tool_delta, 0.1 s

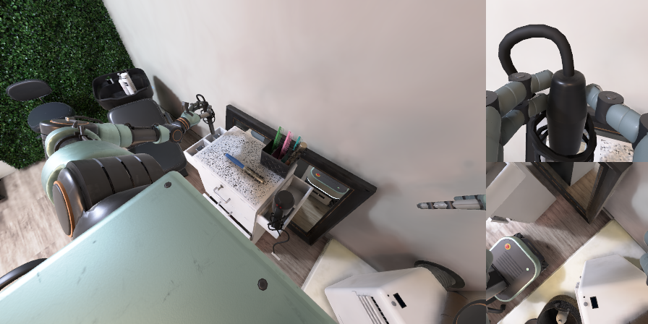R 591 475 200, -18 92 35, 98 15 13, 126, tips 0 -75 146, 12 74 147, -12 74 147. L -184 504 717, 47 6 88, 88 -2 -47, 26, tips 0 22 145, 12 -18 146, -12 -22 147. Camera 699, 0 80 60, 100 0 0

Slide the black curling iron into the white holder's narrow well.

R500500500500500500500 L494489479510504500485t500475488i500518493m500522492
